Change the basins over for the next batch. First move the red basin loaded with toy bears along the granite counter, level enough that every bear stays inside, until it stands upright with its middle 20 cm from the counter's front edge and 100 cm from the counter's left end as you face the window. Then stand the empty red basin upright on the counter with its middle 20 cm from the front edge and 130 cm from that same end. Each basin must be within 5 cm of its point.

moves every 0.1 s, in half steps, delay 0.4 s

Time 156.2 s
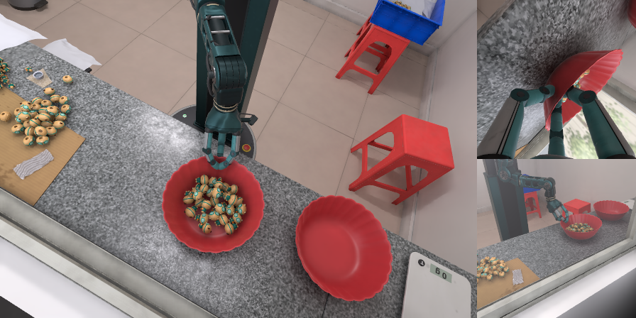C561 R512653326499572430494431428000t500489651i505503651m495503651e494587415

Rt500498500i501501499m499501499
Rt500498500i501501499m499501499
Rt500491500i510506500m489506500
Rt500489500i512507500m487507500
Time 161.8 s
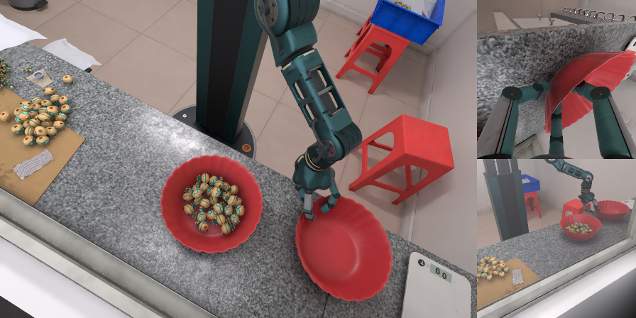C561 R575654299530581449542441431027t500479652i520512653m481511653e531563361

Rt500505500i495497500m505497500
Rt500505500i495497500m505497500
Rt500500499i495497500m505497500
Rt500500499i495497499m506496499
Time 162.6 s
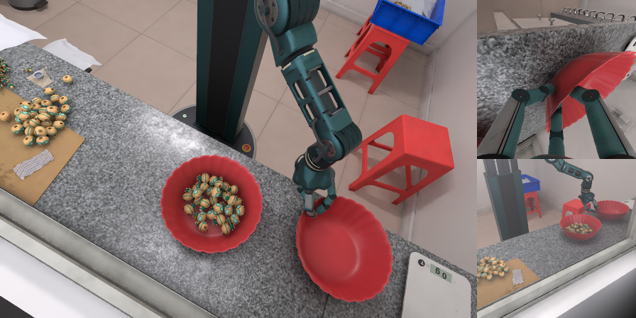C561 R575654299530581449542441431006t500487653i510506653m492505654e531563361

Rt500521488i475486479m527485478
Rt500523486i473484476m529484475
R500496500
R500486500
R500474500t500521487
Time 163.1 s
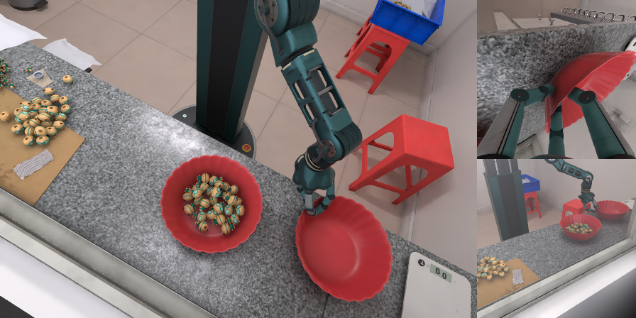C561 R575654299530581449542441431001t500488652i507504653m495503653e531563361

R500466500500500500500
R500468500
R500482500
hold
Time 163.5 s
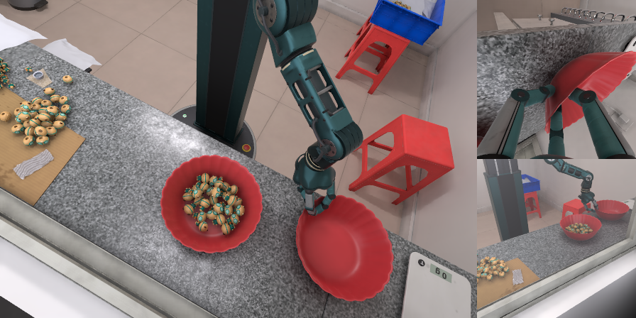C561 R575653299530581449542441431000t500489651i506504652m496502652e531564362

hold
hold
R488482505499502499500
R472464513499504499500
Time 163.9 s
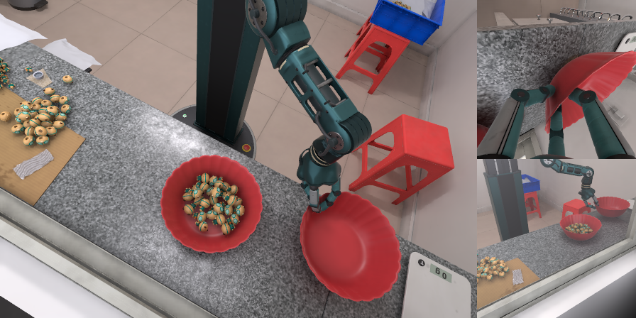C561 R575647299530581450542442430000t500489651i506504652m496502652e528568365

R453448525500508500500
R439436532500510500500i473485478
R427438537497512500500
R417450539497512500500
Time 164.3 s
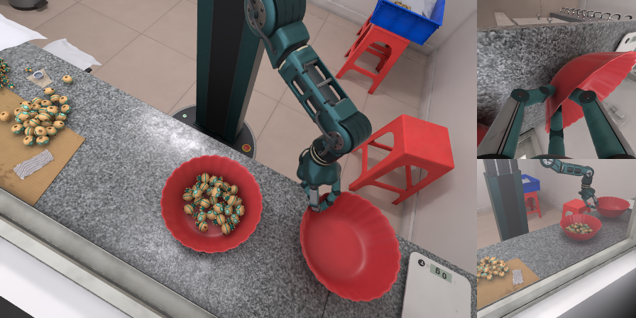C561 R574646299530581449541441430000t500489651i506504652m496502652e527569367

R410468543499514499500
R405484544499516499500
R402494547497516500500
R402498547497516500500
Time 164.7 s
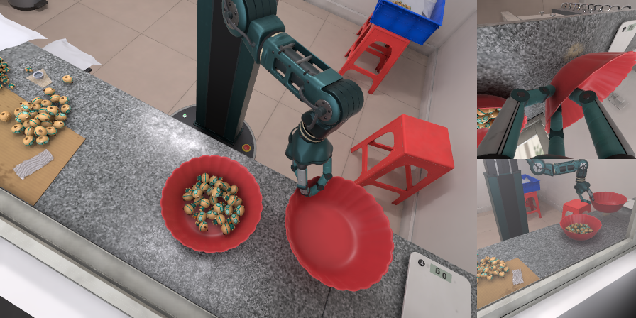C561 R562634305526581447537441428000t500489651i506504652m496502652e516579378

R402500547497516500500
R403502545497516500500
R403502545497516500500
R403500545499516501500
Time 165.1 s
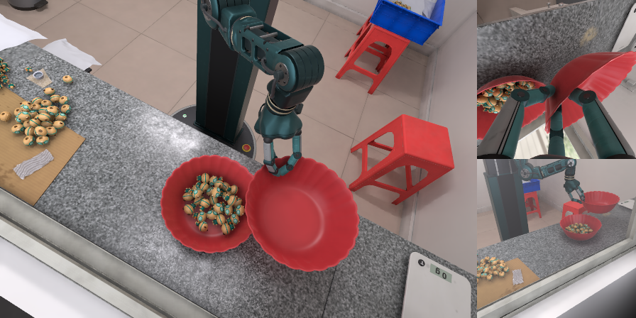C561 R542629315521580444528440425000t500489651i506504652m496502652e505585391

R405500546500516500500
R406500545501516501500
R403500545501516501500
R403500545501516501500
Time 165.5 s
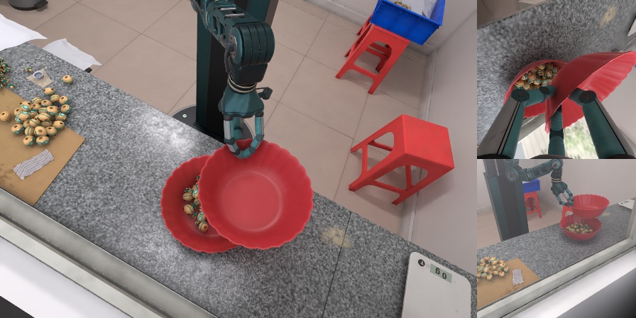C561 R520629325515579441519439423000t500489651i506504652m496502652e496587407

R403500545501518501500
R402498544500518503500
R402500544500516503500
R402502544501516501500
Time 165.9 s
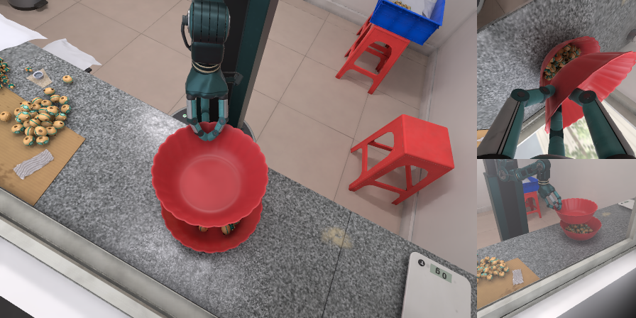C561 R499629334508580441510440421000t500489651i506504652m496502652e495587419

R405506544501516501500
R406514542501516501500
R410536538501516501500
R420558533501514501500
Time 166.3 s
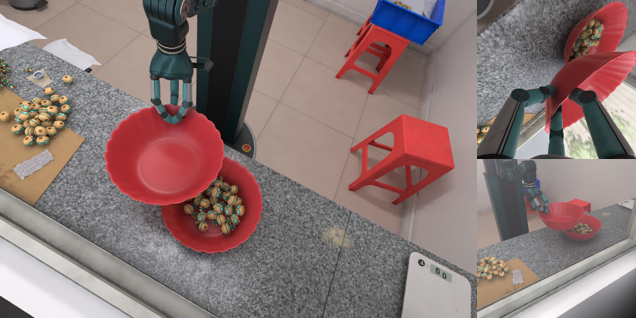C561 R478629344501580441501441420000t500489651i506504652m496502652e502586424

R436576526500510503500
R453582520500508503500
R472572513
R486554504
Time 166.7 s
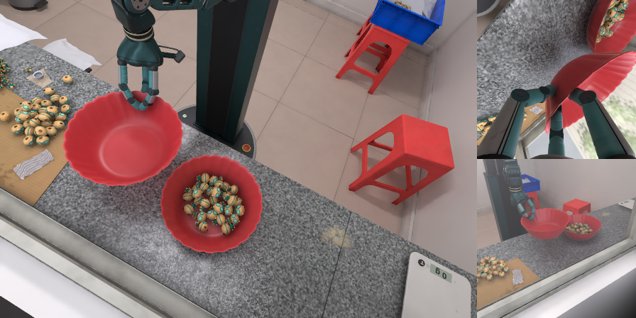C561 R458633353495581442491441419000t500489651i506504652m496502652e506586419

R494536500501502501500
R500524500
R501512501
R500504500
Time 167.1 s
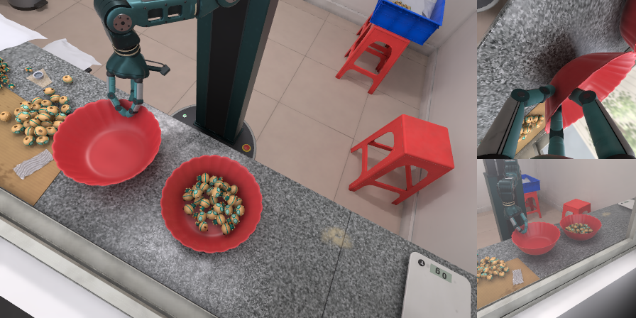C561 R447649358491581442487441420000t500489651i506504652m496502652e504587415

hold
hold
Rt500516491i479488484m522488483
Rt500506497i492496495m508496495
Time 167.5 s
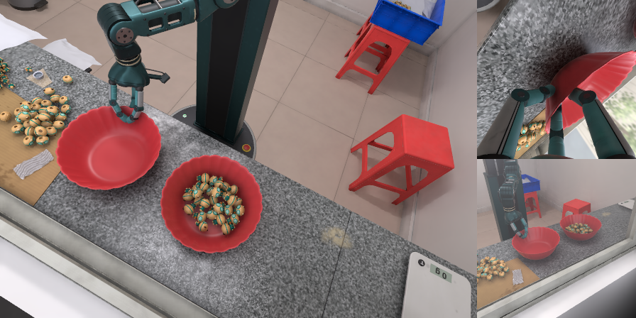C561 R447655358490581443487442420000t500489651i506504652m496502652e504587414

Rt500499500i501500500m499500500
Rt500499500
Rt500499500i501501500m499501500
Rt500498499i501501499m498501499
Rt500495499i506503499m494504499
Rt500489500i511506499m486508499
Rt500491501i509505500m487507500
Rt500497501i505503501m493504501
Rt500502501
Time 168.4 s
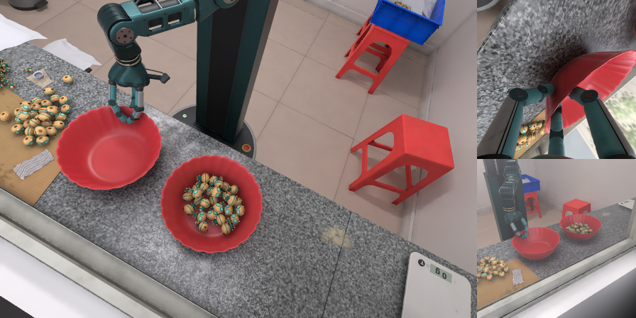C561 R447655358490581442487442420005t500486652i509505652m493504653e504587414

hold
hold
hold
hold
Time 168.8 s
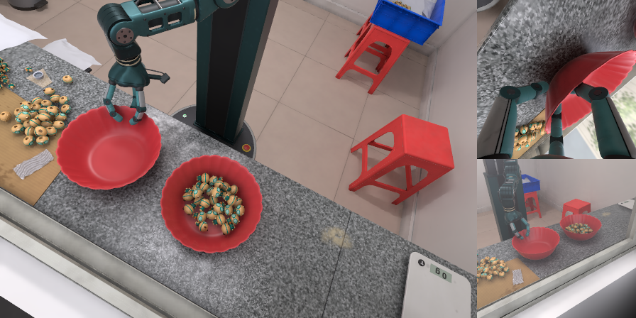C561 R447655358490581442487442420028t500476652i518510652m481511652e504587414

R502490504t500495500i505503500m496503500
R502478510t500489500i510505500m491505500
R502464518t500484500i514508500m487508500
R504450525t500484500i514508500m485508500
R505432534501500501500
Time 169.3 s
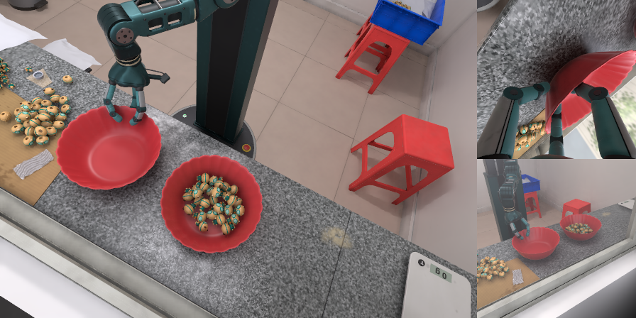C561 R447655358490581442487442420026t500479653i518511652m481511652e504587414

R508422542
R509432553501500499500
R509450559501500499500
R507470552
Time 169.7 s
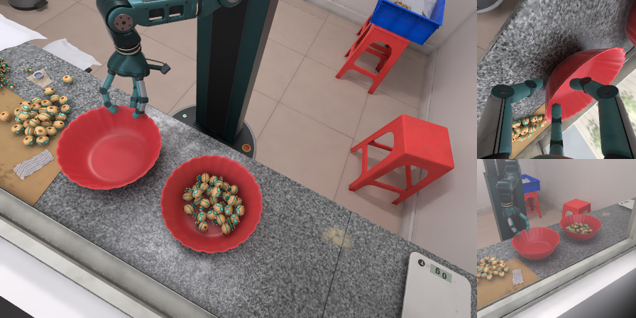C561 R447647362490581443487442420056t500463653i531518653m469518653e507586416

R506488538503500500500
R502498518
R500500506
hold
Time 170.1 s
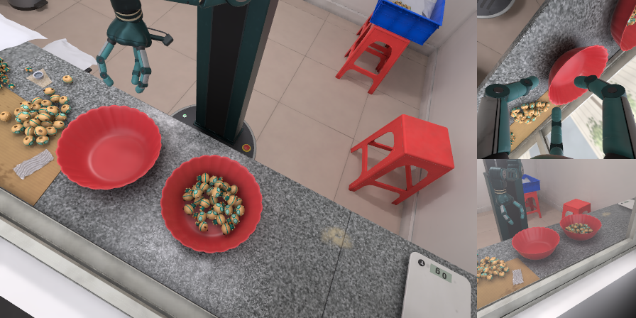C561 R449633373490582443487442419068t500458653i536521652m463521653e513585416

hold
hold
hold
hold
